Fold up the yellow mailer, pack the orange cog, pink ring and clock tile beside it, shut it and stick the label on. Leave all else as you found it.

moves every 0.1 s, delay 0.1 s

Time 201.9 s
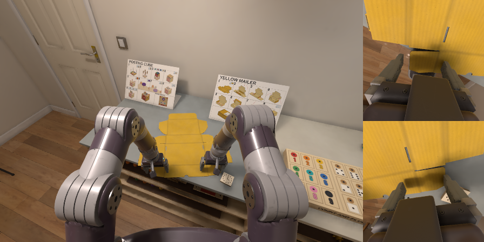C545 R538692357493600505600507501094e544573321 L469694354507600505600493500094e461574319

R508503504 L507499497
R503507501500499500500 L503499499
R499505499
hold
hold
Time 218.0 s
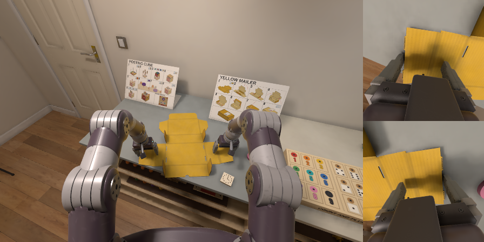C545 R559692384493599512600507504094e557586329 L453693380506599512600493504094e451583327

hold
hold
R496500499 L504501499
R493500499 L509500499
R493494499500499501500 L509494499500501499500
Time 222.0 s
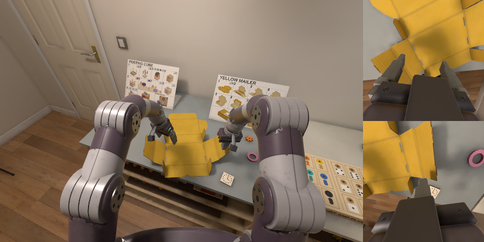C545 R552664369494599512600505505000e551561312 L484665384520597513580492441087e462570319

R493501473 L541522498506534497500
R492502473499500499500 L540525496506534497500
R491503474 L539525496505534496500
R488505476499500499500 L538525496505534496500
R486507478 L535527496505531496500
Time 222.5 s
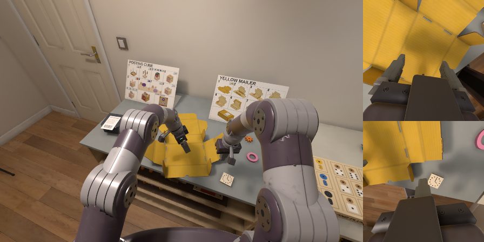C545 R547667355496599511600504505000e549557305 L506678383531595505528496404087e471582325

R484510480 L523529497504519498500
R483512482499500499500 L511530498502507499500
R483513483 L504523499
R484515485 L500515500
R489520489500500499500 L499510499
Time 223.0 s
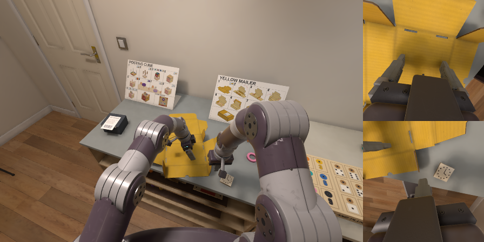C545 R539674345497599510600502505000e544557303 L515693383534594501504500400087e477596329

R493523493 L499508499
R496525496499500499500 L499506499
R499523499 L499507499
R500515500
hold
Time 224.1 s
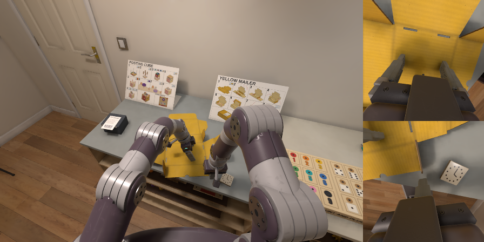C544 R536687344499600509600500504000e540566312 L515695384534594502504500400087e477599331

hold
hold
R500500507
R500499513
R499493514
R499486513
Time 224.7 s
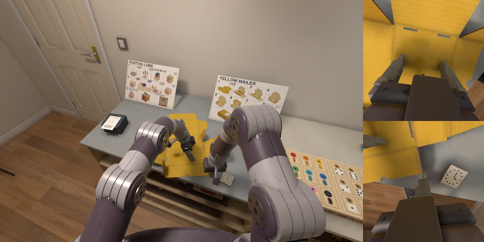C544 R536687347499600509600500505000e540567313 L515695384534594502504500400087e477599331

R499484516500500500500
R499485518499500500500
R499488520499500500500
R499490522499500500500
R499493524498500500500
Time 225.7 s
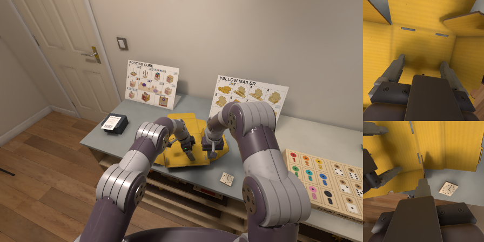C544 R536676367499600500600501504000e541570319 L515695384534594502505501400086e477599331

R500509508
R500506503
R499495515504500501500
R498484533509500501500
R497482546512500501500
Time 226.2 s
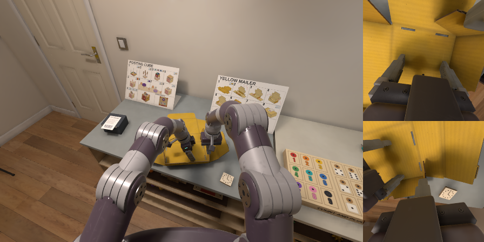C544 R535676374500600500600500504000e540574323 L515695384534594502505501400086e477599331

R497489549512500501500
R498496550512500501500
R498500551513500501500
R497501551513500500500
R497501552513500500500
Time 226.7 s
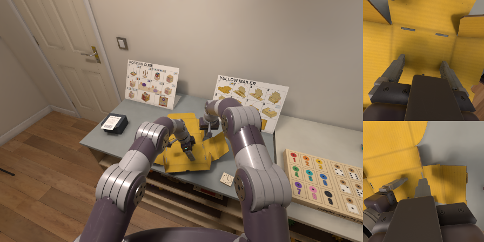C545 R534671401498598521600501505000e540582328 L515695383534594502505501400086e477599330

R497504551513500501500
R498507546513500501500
R499506529509500500500
hold
hold
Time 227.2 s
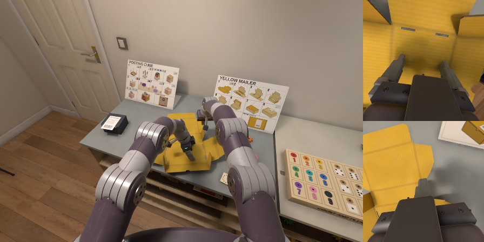C545 R533674424498592540600500505000e540599336 L515695383534594502505500400086e477599330

hold
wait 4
R500500499
hold
hold
R497512503500499500500
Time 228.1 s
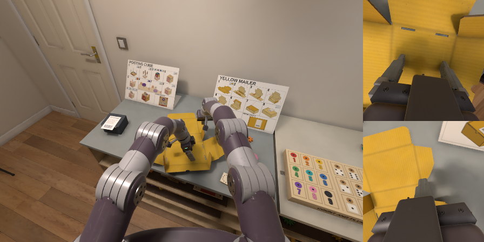C545 R533674425498591541600500505000e540599336 L515695383534594502505500400087e477599330

R495523506500497500500
R497525503
R499521497
R500513493
R500504491
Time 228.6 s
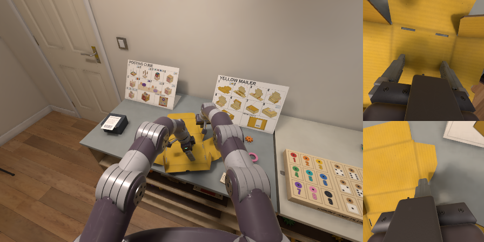C545 R532684426497591540600500507000e539608337 L515695383534594502505500400087e477599330

R501493489498500500500
R501486487496500500500
R501486484495500500500
R501486483495500500500
R502488480495500500500
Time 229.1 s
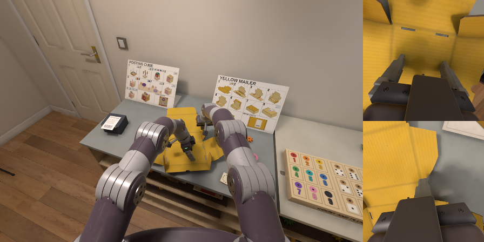C545 R532681420497593537600500507000e540600335 L515695383534594502505500400087e477599330

R502491477494500499500
R502498474493500499500
R501503474493500500500
R502507473492500500500
R502510474492500499500
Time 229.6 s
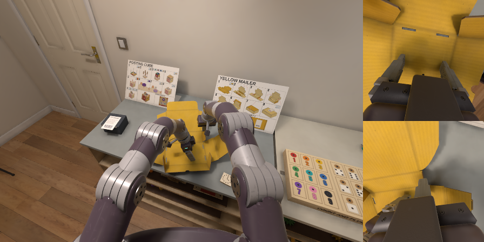C545 R533675410497595530600500507000e540588332 L515695383534594502504500400086e478599330

R502513476493500499500
R501516479494500500500
R501516484
R501514489 L499504497
L491488493501499504500
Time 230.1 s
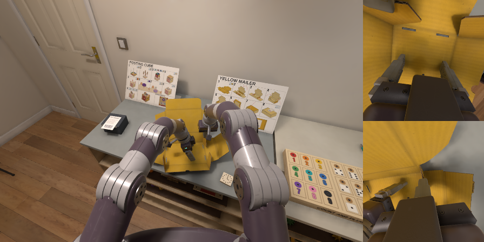C544 R534677400498598522600500508000e540584330 L515695384534594502504501400086e478600331

R500510499 L481470489502498508471
L476458489503498509500
L473460487503499510500
L470463486503499510500
L466468484503499510500
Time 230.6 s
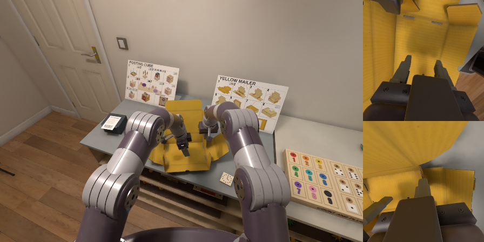C544 R534677399498598521600500508000e540583329 L505680379522597507506506400058e475581324

L461479483503498511500
L457489482503498511500
L454496482502499510500
L456498484502499510500
L473499490
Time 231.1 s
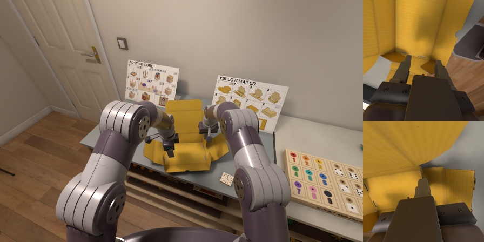C544 R534677399498598521600500508000e540583329 L484670369505599514507514401058e468565314

L491499496500499503500
L498500500
hold
hold
hold
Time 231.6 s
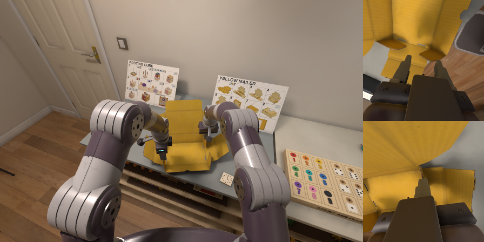C544 R534677398498598521600500508000e540583329 L477670367499599515508515401058e466563312

L500500501
L499501502
hold
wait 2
R500507500500501500500 L500509499500501500500
R500506499 L499517499
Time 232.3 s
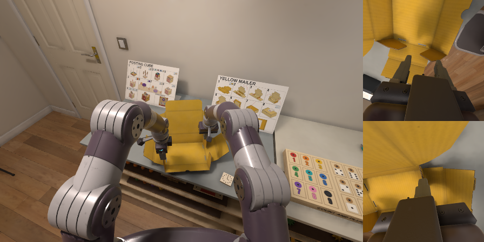C544 R534677398498598521600500508000e540583329 L477670367499599515508515401058e466563312

R500506497500501500500 L499514500500501500500
R500506494 L500506503
R501507492 L500502509
R501507493 L499502515
R500506494 L499503519
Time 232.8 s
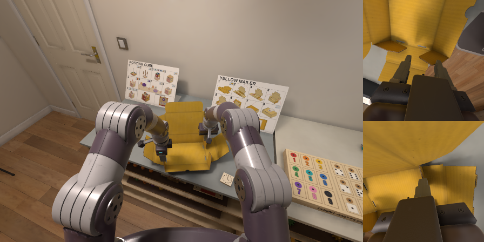C544 R534678396499598521600500506000e540582328 L477675368499599515506515401058e467567315

R500506495 L499505521
R500505497 L500507521
L500508520
L500510519
L499511518
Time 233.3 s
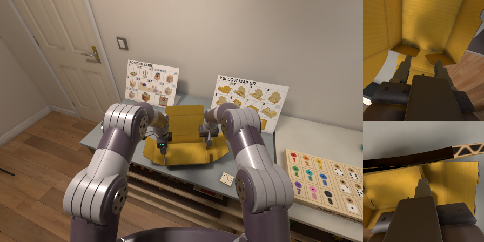C545 R534679394499598521600500506000e540581327 L477676379499599514506514401058e466573321

L499512511499499500500
L500511503496500500500
L500510499497500499500
L500510498499500499482
L500511497500500500500
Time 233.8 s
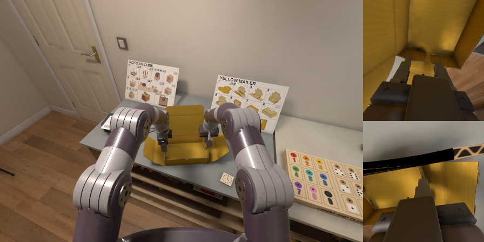C545 R534679394499598521600500506000e540581327 L476680385499599510506510401057e466580325

L500511497
hold
hold
hold
hold
R511487496499500500500
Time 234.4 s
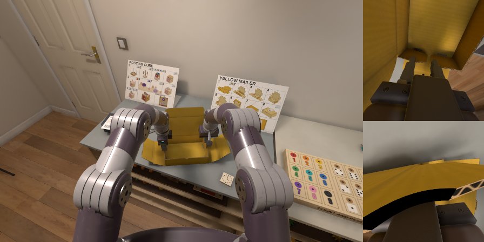C544 R534680394499598521600500506000e540581328 L476681385499599512506512401039e466580326

R523474491497500499500
R534475486497500499500
R540484481497500499500
R543490480496500498500
R544493481496500498500
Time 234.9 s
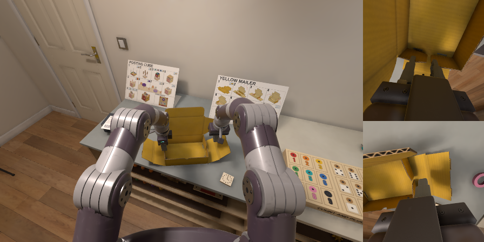C545 R548671388499599517600499506000e547573323 L476681385499599512506512401039e466580326

R545500484496500498500
R543507489496500498500
R527507495
R509502499
R501499500
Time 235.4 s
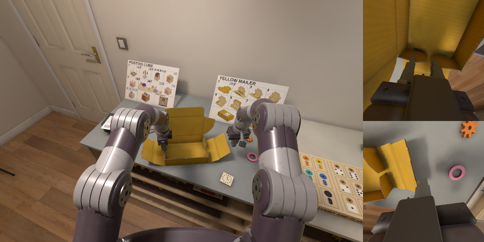C545 R569672380502599511600498507000e558572321 L476681385499599512506512401039e466580326

hold
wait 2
R499499500
R498499500
hold
hold
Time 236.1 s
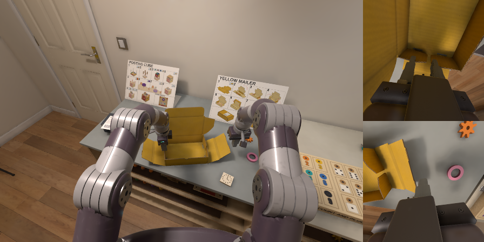C545 R569672380502599511600497506000e558572321 L476681385499599512506512401039e466580326

hold
R499519500
R497534500
R491525499
R484504499501501500515
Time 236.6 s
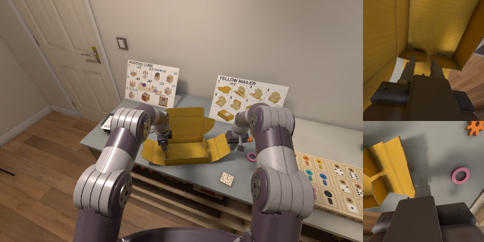C545 R568681381502599510600497506000e558577323 L476681385499599512506512401039e466580326

R478480503
R472465507500500500524
R466466510
R463474510500500500520
R465483510505500499500
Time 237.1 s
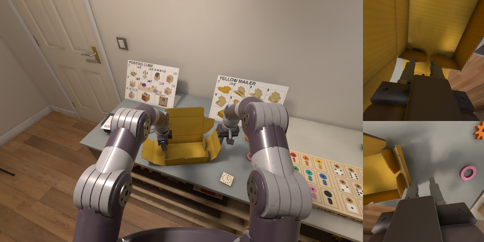C544 R554669384503599511600497506044e551572321 L476681385499599511506511401038e466580326

R468490510510501497504
R469496508512501497500
R469501508513501497500
R473508508513500499500
R478514507512500501504
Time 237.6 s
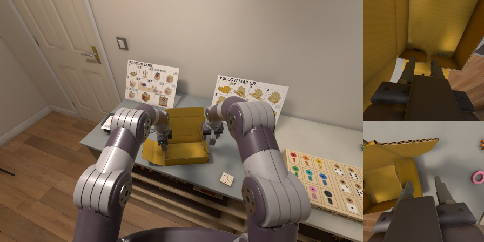C544 R537666389508595530599490503053e540568318 L476681385499599511506511401038e466581326

R484519505509500501500
R490522504507499501497
R494524504508497500500
R496525502510496500494
R497525500512496500500
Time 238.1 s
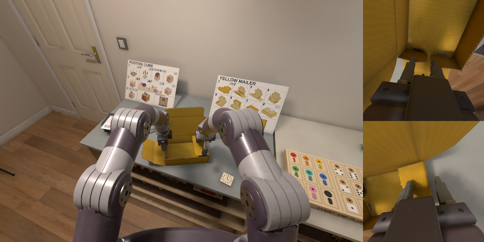C544 R531677391506589546599491505051e536575318 L476681385500599511506511401038e466581326

R498524498513498501500
R499520497512499501500
R500519496510499500486e505540471 Le500504502
R504513499507500500500e505526483 Le500502502
R505505500503500500485
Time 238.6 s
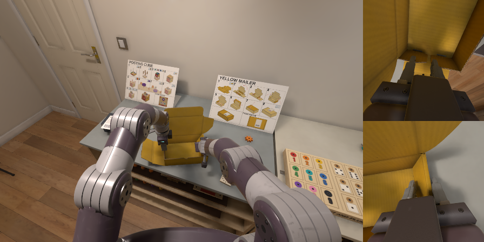C544 R530687391503577564599491507039e537595305 L476680385499599512506512401038e466580326

R507501501
R508500501500500500490
R507500501500500500476
R507500501500501499500
hold
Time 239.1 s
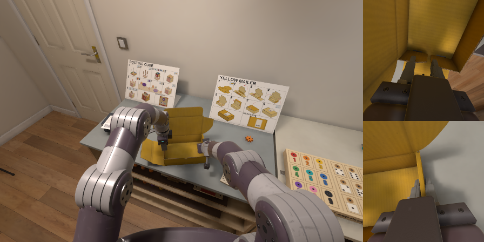C544 R533688391500576565599493508013e540597303 L477681385500599512506512401039e467580326

hold
hold
R505505501500501496508
R506509501
R506513502e498510505
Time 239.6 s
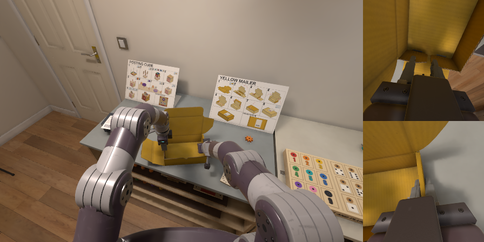C544 R533688391500576565599493508014e541598303 L477681386500599512506512401039e467580327

R505516503500501498508e499513505 Le500503502
R504517503e499512505
R504516503500501498508e499513503
R504515504
R504513504502501499510
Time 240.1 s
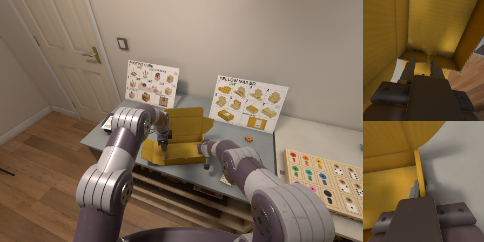C544 R533691392502577563599492507016e540598307 L477681386500599512506512401038e467580328

R504513504502500499504
hold
hold
hold
hold
R502505502 L501499498
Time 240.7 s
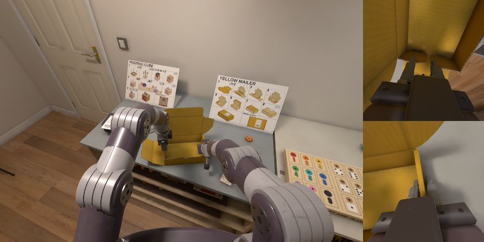C544 R534691392503578563599491507020e540598308 L477681386500599512506512401038e467580327

R502500500503500500496 L501489498
R502499501 L501476499
R501499501503500500496 L499468498500498500496
R494499499503501500496e496503499 L491472498500486499500e498490495
R486500497503502499500 L482479498500473498500e490488494
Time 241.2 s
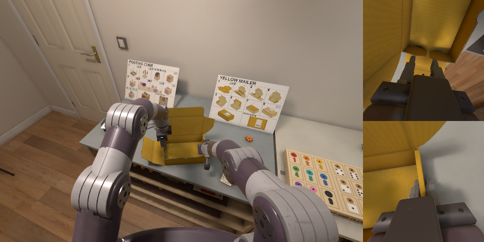C545 R533691390503578563599492506016e539597305 L476671384499599511510511401035e466574323

R481500497502503499496 L473489496500468497496e486489495
R482500497502503499500 L467497494501467497500e484492497
R489501498 L465502492501467497496e483495497
R497501499501501498506 L466503491500467498500e483497498
L466503491500467498496e483497497
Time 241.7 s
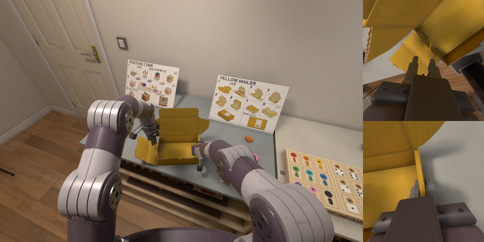C545 R526691389504577564600493503015e535596305 L460668382499599511566509425027e458569320

L466503491501467498500e483497497
L466504490501467497496e483498498
L467506490501468497500e483500499
L467508490500468498496e483502500
L469508491500470498500e485503500
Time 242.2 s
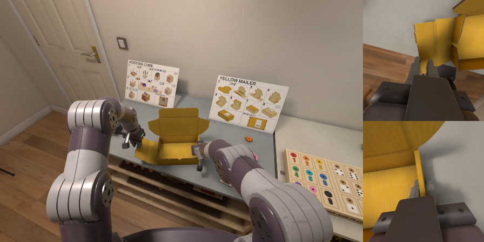C545 R526691389504577563600493503015e535596306 L441671377497599511598505479015e448568318

R501500500 L481505494500481499496e491503500
Le497501500
L501499499500500500497
hold
L500500500500500501497
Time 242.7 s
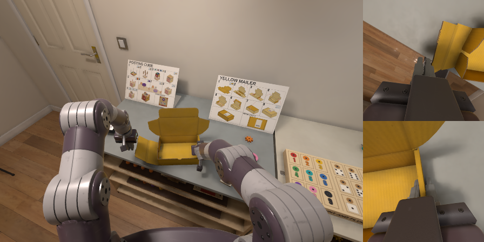C545 R526691389504577563600493503015e535596305 L434673375497599510600503501006e444569318

L500499499
hold
L501502499
L502518498500499500500
L504531496500498500500
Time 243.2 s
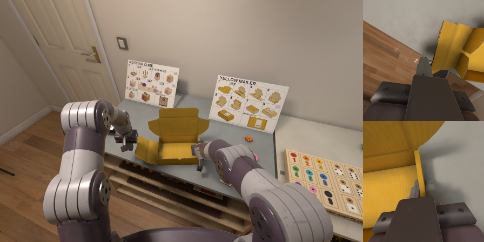C545 R526691389504577563600493502015e535596306 L434674375496599510600504502000e444569319

L509522497
L515502499501500500515
L522480504
L527466509500500500530
L531467512
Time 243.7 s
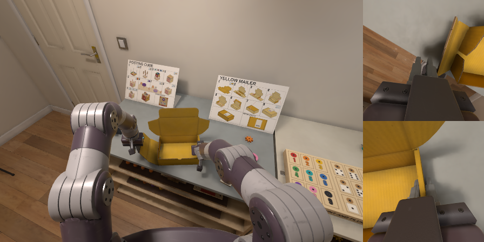C545 R526691389504577563600493503015e535596306 L442676376496599511600504503028e448571320

L534475512500500500520
L532484512505500501500
L530491512510499503504
L530496512512499504500
L529500511513499504500
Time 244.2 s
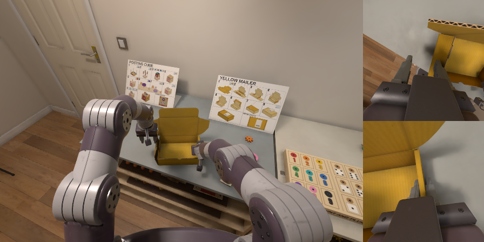C545 R526691389504577563600493502015e535596306 L459666382492598520600507505054e458567317

R501500500502500498500 L525508510513499503500
L521514509512500501504
L515519507509500499500
L509521505507500499497
L504523503508503501500
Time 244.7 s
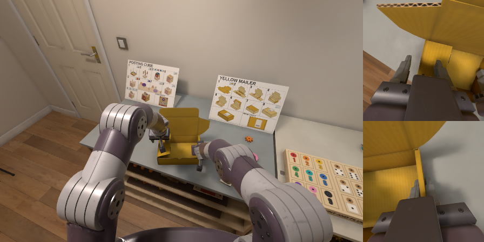C545 R526691389504578563600493502015e535596306 L471673387489592538599509507055e466570317

L502524502511505502500
L502524500513504501500
L502523498513502500496
L500520497513501500500
L498517496511501501487
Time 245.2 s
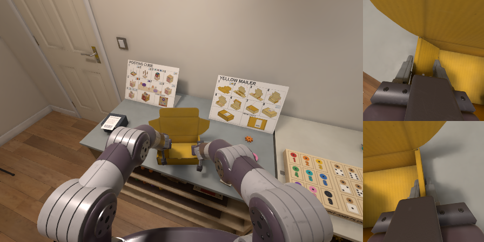C545 R526691389504577563600493502015e535596306 L473686388491582557600509503050e467585312

L496509498507501501500
L496506498503500500490
L494502499501499500490
L493503499500499501490
R499500501502500497506 L491503499500499502490
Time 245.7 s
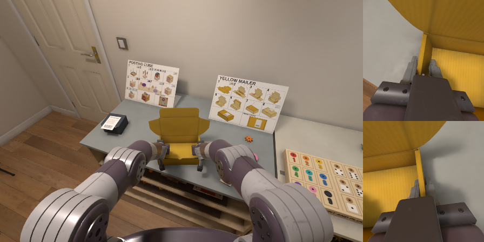C545 R526691389504577563600493503015e535596306 L471689388493576564600507502029e464595303

L491504499500498503490e501500505
L493504500499498504490e503500506
L494505500499498505490e504501505
L495505500499498505490e504501506
L497505500499498505492e505501506
